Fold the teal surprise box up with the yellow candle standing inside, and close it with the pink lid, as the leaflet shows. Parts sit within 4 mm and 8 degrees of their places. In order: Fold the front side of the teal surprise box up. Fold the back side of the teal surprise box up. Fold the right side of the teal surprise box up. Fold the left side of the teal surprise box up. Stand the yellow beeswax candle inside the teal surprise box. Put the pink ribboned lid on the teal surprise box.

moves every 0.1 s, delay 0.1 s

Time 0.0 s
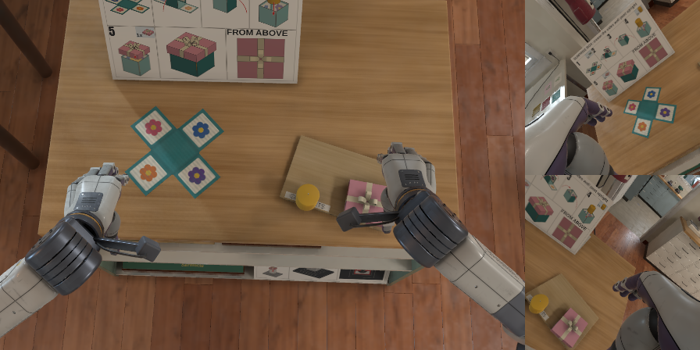C574 R555744314500600500503500600096t515488623i521606624m504606625r487607622l472604602e614737248 L446744305500600500498500400096t515512623i521394624m504394625r487393622l472396602e383735241

hold
B500505500
B500516500
B500532500
B500547501
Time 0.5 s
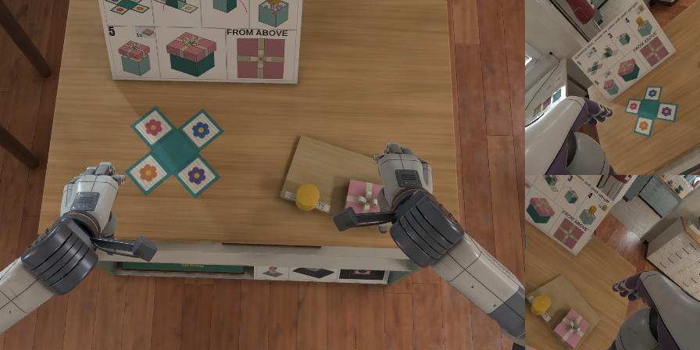C574 R552745314499600500503500600096t515488623i521606624m504606625r487607622l472604602e611737248 L443744305500600500498500400096t515512623i521394624m504394625r487393622l472396602e381736241

B501556501
B501559501
B500556501
B500547501
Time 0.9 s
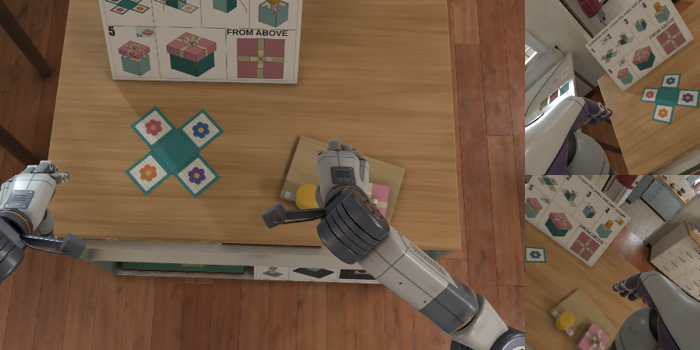C574 R527744315500600500502500600096t515488623i521606624m504606625r487607622l472604602e590737250 L418745306500600500498500400096t515512623i521394624m504394625r487393622l472396602e359735242

B501534500
B500518500
hold
hold
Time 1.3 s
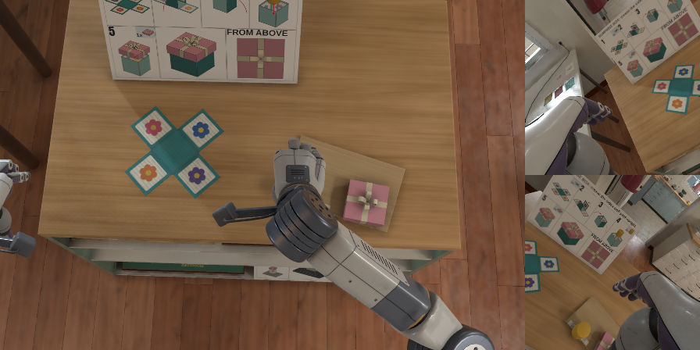C574 R513744316501600500502500600096t515488623i521606624m504606625r487607622l472604602e574737250 L405745306501600500498500400096t515512623i521394624m504394625r487393622l472396602e344736242

hold
hold
hold
hold
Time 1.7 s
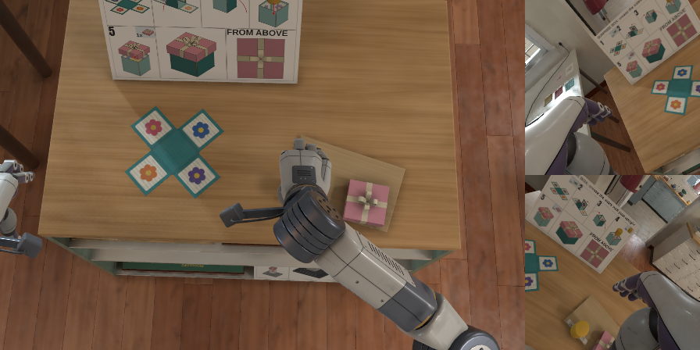C574 R515744315500600500502500600096t515488623i521606624m504606625r487607622l472604602e575737250 L407744306500600500498500400096t515512623i521394624m504394625r487393622l472396602e344736242

hold
hold
hold
hold
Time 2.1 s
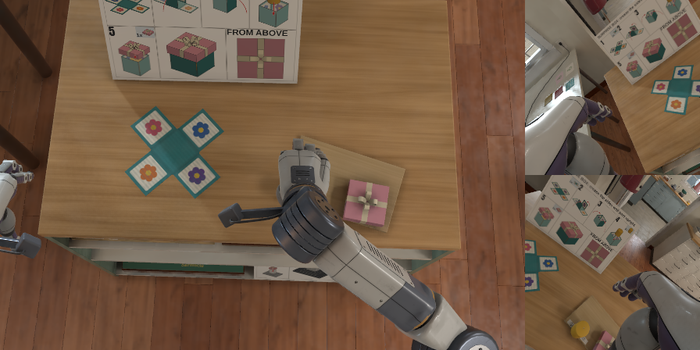C574 R515744315500600500502500600096t515488623i521606624m504606625r487607622l472604602e575737250 L407744306500600500498500400096t515512623i521394624m504394625r487393622l472396602e344735242

hold
R499501500500500501500
R495502500499500503500
R489504499498500507500e500502500
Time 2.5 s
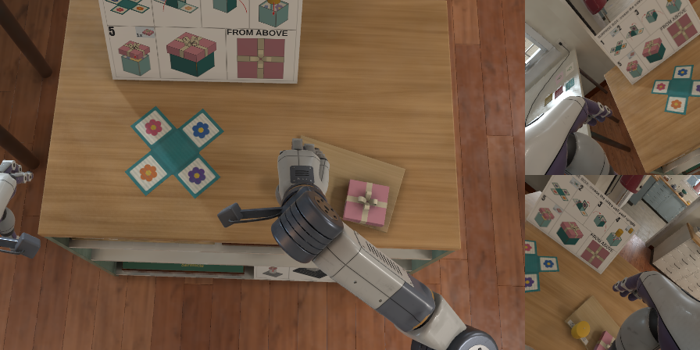C574 R515744315499600500502500600096t515488623i521606624m504606625r487607622l472604602e575737250 L406744306500600500498500400096t515512623i521394624m504394625r487393622l472396602e344735242

R483506499497500510500e500500500
R478508497496501514500e503500498
R472509496495501518500e501502499
R467509494493502523500e501504499
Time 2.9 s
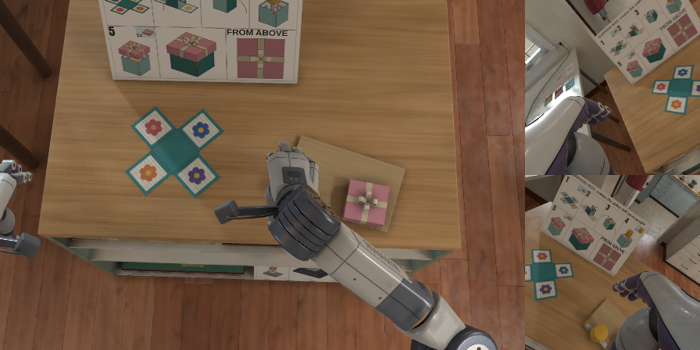C574 R507747314485599496502505600096t515488623i521606624m504606625r487607622l472604602e575737250 L406744306500600500498500400096t515512623i521394624m504394625r487393622l472396602e344735242

R462508492490503527500e501504499
R459507489487505530500e502504498
R456503488483507533500e502504498
R454499486479509537500e502504498
